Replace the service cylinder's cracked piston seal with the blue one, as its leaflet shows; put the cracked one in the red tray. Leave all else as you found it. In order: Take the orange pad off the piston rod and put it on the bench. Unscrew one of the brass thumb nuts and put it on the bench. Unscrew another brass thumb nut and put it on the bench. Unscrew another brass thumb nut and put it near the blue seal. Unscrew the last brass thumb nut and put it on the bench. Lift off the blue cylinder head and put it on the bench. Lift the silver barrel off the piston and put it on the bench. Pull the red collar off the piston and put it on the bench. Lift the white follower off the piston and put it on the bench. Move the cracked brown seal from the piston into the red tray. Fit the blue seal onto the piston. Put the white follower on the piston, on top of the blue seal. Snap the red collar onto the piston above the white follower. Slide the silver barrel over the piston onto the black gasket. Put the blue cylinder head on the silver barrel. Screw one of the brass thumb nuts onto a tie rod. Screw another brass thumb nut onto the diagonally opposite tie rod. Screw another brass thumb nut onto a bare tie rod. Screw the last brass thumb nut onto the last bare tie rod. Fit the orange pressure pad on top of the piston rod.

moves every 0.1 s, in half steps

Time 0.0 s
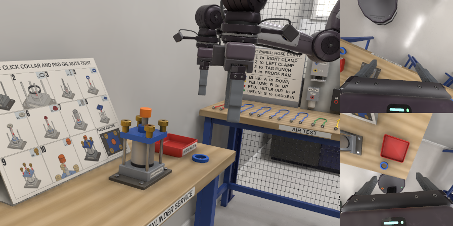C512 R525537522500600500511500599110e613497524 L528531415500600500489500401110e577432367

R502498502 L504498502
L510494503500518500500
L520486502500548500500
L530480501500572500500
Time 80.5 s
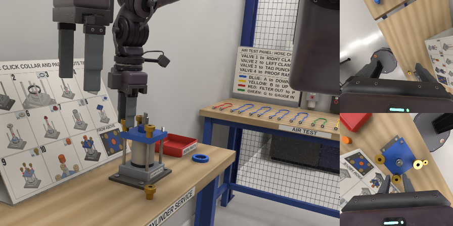C512 R475552462500600500541500409033e536454495 L464516380500600500449500586110e486438310

R502498500500606502500e498524504
R502500502500608502500e498508500
R504500500500608500500e496502496
R504498500500606500500e496502496
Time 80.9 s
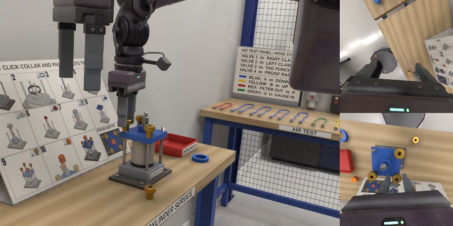C512 R475552462500600500461500408033e536457496 L464516381500600500449500586110e486438310

R504498500500606500500e497496494
R504498500500608500500
R504498500500608500500e496502496
R502500502500608500500e496500496
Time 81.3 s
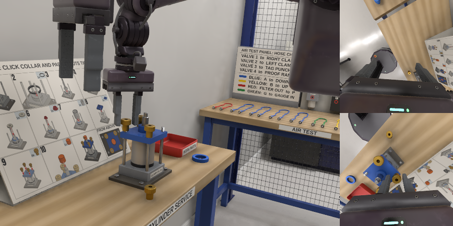C512 R475552462500600500406500467033e536457496 L464516381500600500449500586110e486439310

R502498500500606500500e496500496
R504500500500606500500e496502496
R504500500500608500500e498502498
R504500500500608500500e498502498
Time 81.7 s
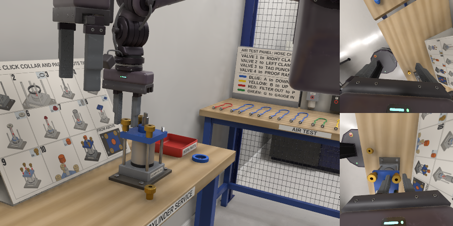C512 R475552462500600500411500547033e536457496 L464516381500600500449500586110e486438310

R504498500500608500500e498502498
R502498500500608500500e497496494
R502498500500608500500
R502498500500600500500e498502498
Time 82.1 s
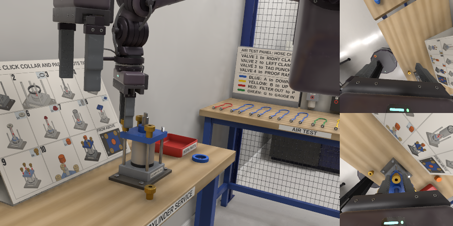C512 R475552462500600500474500597033e536457495 L464516380500600500449500586110e486439310

R504500502500588500500
R504498500500562502500e498502498
R504500500500528500500
R504498500500506500500
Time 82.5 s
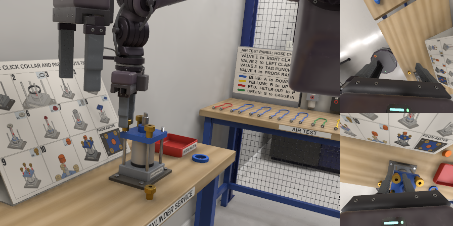C512 R475552462500600500521500598033e536457495 L464516381500600500449500586110e486439310

hold
hold
R502498502500500500467
hold
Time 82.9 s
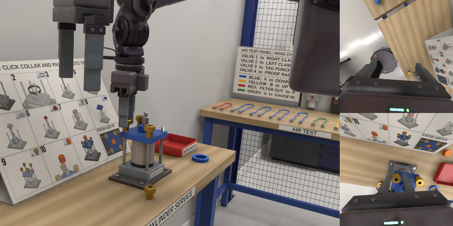C512 R475552462500600500521500598033e536457495 L464516381500600500449500586110e486439310

hold
R504500500
hold
hold
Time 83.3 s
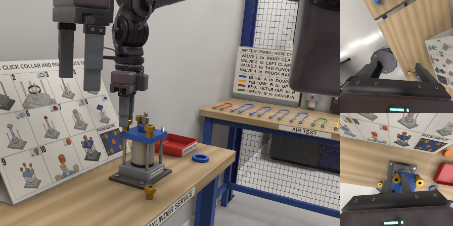C512 R475552462500600500521500598023e536457495 L464516380500600500449500586110e486439310

R504500500500474500500
R504500500500430500500
R504500500500402500500
R504500500500394500500e495474486
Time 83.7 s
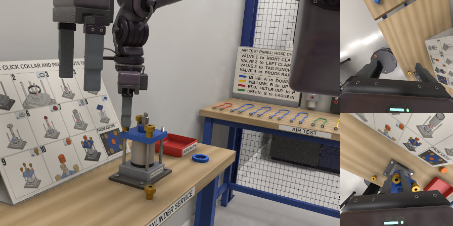C512 R475552462500600500476500597023e536455494 L464516381500600500449500586110e486439310

R504500500500394500500
R504500500500392500500
R504500500500392500500e496472482
R504500502500392500500
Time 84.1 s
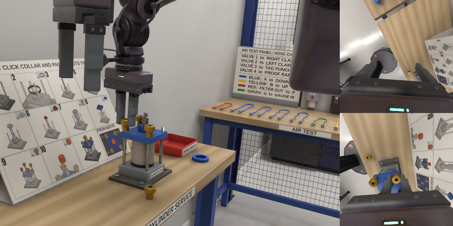C512 R475552462500600500412500548023e535448491 L464516381500600500449500586110e486438311

R504500502500392500500
R504500502500394500500e497488488
R504500502500394500500e497496492
R504500502500392500500e497496492
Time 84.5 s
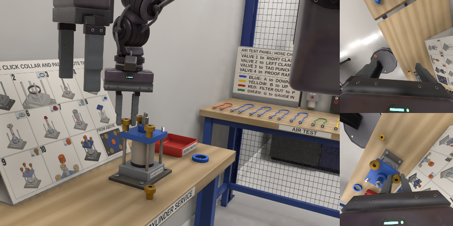C512 R475552462500600500405500469023e535444489 L464516380500600500449500586110e486438311

R504500502500392500500e496502496
R504500502500394500500e496508500
R504500502500394500500e496506498
R504498502500392500500e496504496
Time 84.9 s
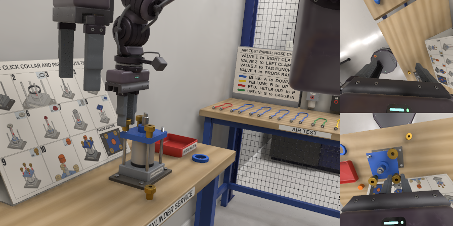C512 R475551462500600500450500414023e535444489 L464516381500600500449500586110e486438311

R504498502502392500500e496504496
R504498500500394500500e496502496
R504498500500394500500e495502493
R504498500500392500500e494504495
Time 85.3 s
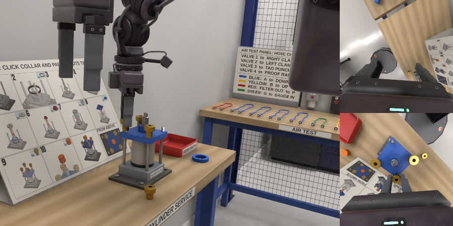C512 R475551462500600500539500408023e535443489 L464516381500600500449500586110e486438311

R504498500500392500500e496508500
R504498500500392500500
R504498500500392500500e497500494
R504498500500392500500e496508500
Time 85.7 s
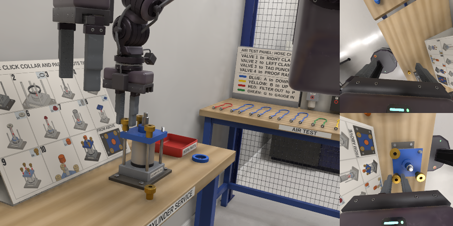C512 R475551462500600500594500466023e535443488 L464516381500600500449500586110e486438310

R504498500500400500500
R504498500500412500500
R504498500500438500500
R504498500500472500500
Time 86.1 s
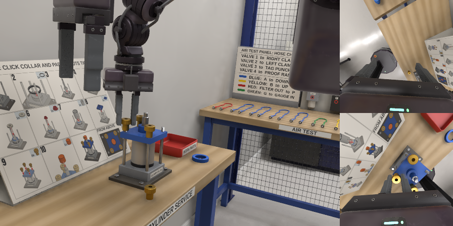C512 R475551462500600500596500530023e535440486 L464516381500600500449500586110e486438310

hold
hold
R504498500500500500510
hold
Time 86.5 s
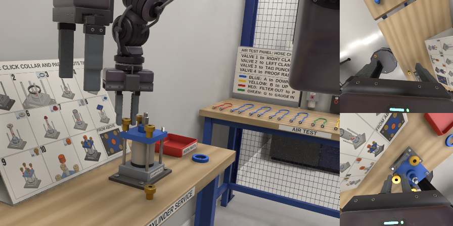C512 R475551462500600500595500533023e535440486 L464516381500600500449500586110e486438310

hold
hold
R502500502500508500500
R502500502500546500500
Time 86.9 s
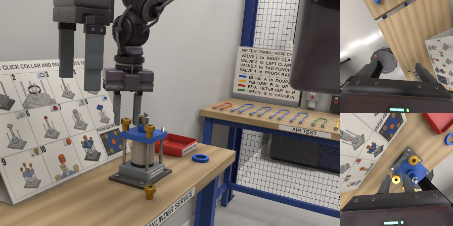C512 R475551462500600500597500526033e535440486 L464516380500600500449500586110e486438310

R502500500500586502500
R504500502500604502500
R504498502500608500500
R502498500500608500500
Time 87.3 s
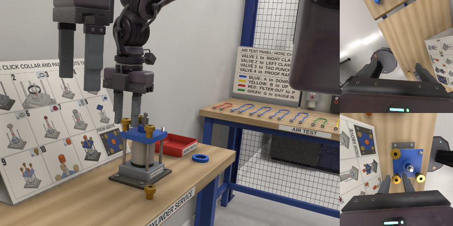C512 R475551462500600500591500458033e536447491 L464516381500600500449500586110e486438311

R502500498500606500500
R504500500500606500500
R504498502500608500500
R504498502500608500500
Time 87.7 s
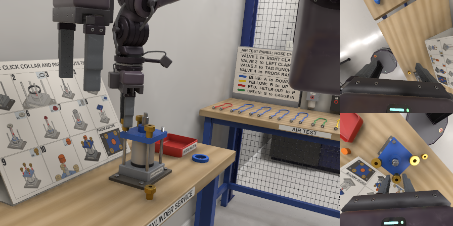C512 R475551462500600500521500402033e536454494 L464516381500600500449500586110e486438310

R504500500500606500500
R502500500500606500500e496512498
R502498500500608500500e496502496
R504498498500608500500e496502496
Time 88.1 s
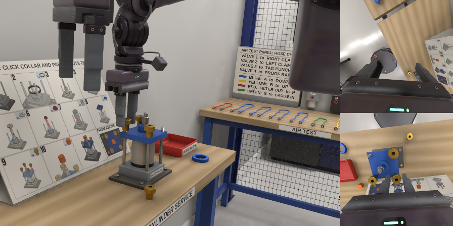C512 R475551462500600500452500412033e536457496 L464516381500600500449500586110e486438310

R504500500500608500500e497496494
R504500500500606500500e496502496
R502498502500606500500e496502496
R504498502500608500500e496502496
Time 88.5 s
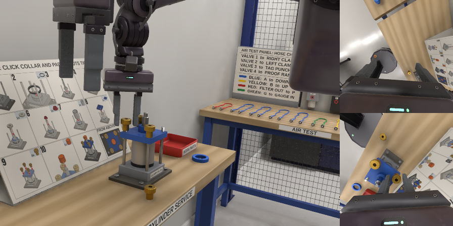C512 R475552462500600500401500486033e536457495 L464516381500600500449500586110e486438310

R504498500502608500500e496502496
R504498500500608500500e496508498
R502500500500608500500e498502498
R502500500500608500500e496502496
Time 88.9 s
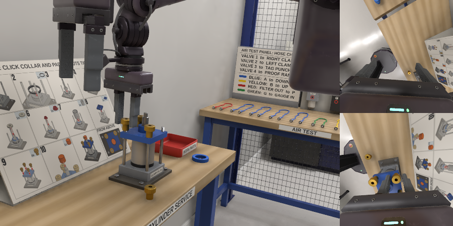C512 R475552462500600500423500564033e536457496 L464516381500600500449500586110e486438310

R504498500500606500500e496502496
R504498500500606500500e498496496
R504500500500606500500e498502498
R502498500500596500500
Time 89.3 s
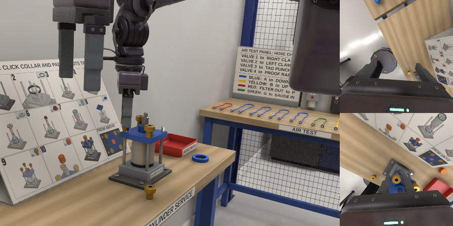C512 R475552462500600500493500600033e536457495 L464516381500600500449500586110e486439310

R502498502500578500500e498502498
R504500502500544500500
R504498500500514502500
hold
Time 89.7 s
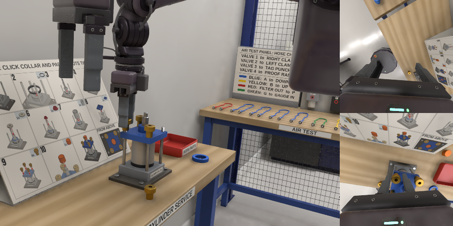C512 R475552462500600500521500598033e536457496 L464516381500600500449500586110e486439310

hold
R502500500500500500467
hold
R504498500
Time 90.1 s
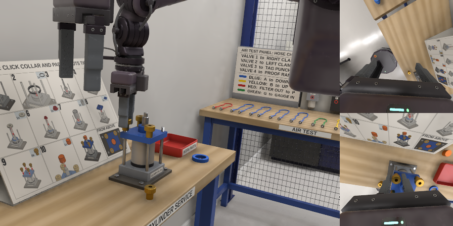C512 R475552462500600500521500598024e536457496 L464516381500600500449500586110e486439310

hold
hold
hold
R504498500500492500500
R504498500500454500500e495484490
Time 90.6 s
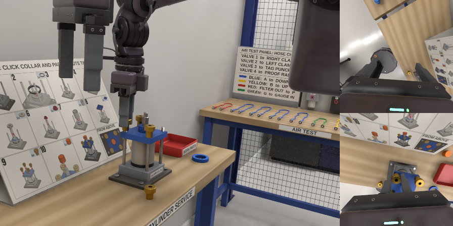C512 R475552462500600500519500598023e536457496 L464516381500600500449500586110e486439310

R504498500500412500500
R504498500500396500500
R504498500500394500500e495474484
R504498500500392500500
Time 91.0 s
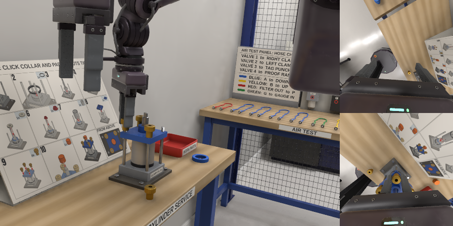C512 R475552462500600500448500586023e536451493 L464516381500600500449500586110e486438310

R504498502500392500500e494470477
R504498502500392500500
R504498502502392500500
R504498502502392500500e495488486
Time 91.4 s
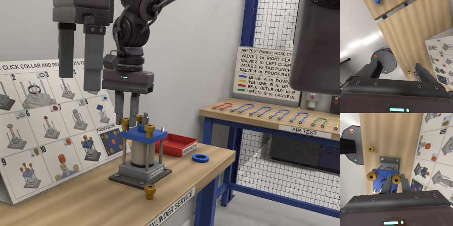C512 R475552462500600500404500529023e535445489 L464516380500600500449500586110e486438310

R504498502500394500500e496502496
R504498502500394500500e496502496
R504498502500392500500e497498494
R504498502500392500500e496502496
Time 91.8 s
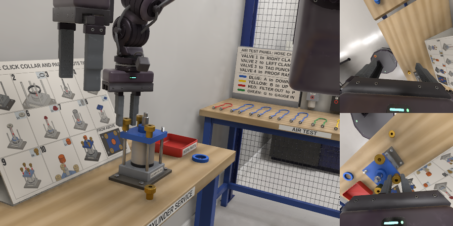C512 R475552462500600500419500441023e535444489 L464516381500600500449500586110e486438311

R504498502500392500500e496506498
R504498502500392500500e496506498
R504498502500394500500e496502496
R504498502500394500500e496502496
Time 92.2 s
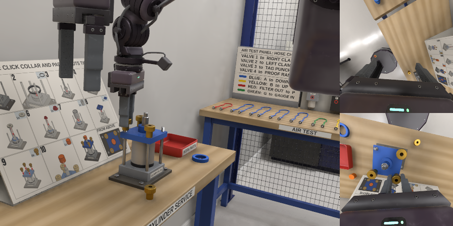C512 R475552462500600500488500401023e535444489 L464516381500600500449500586110e486438311

R502498500500392500500e497500494
R502498500500392500500e497500494
R504496500500392500500e498502498
R504496500500392500500e498506500
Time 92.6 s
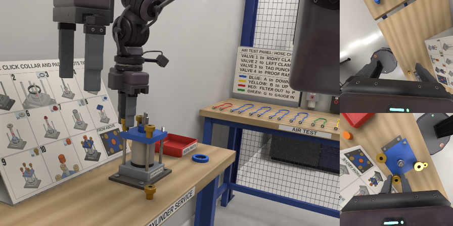C512 R475552462500600500565500424023e535444488 L464516381500600500449500586110e486438311

R504494500500392500500e498498496
R504494500500392500500e498498496
R502494500500394500500e498502498
R502496500500406500500e496500496
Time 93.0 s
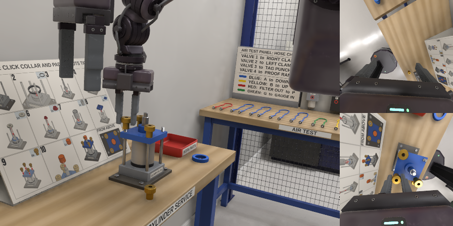C512 R475551462500600500599500486023e535443488 L464516381500600500449500586110e486439310

R502496500500424500500
R504498500500456500500
R504498500500484500500
hold
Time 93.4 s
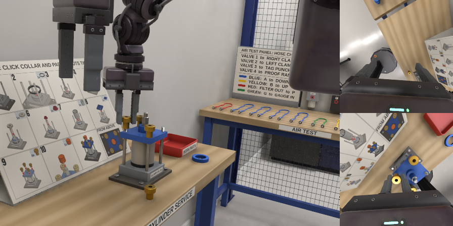C512 R475551462500600500594500533023e535441487 L464516381500600500449500586110e486438310

hold
R502476500
R500460500500506500500
R485470493500538500500
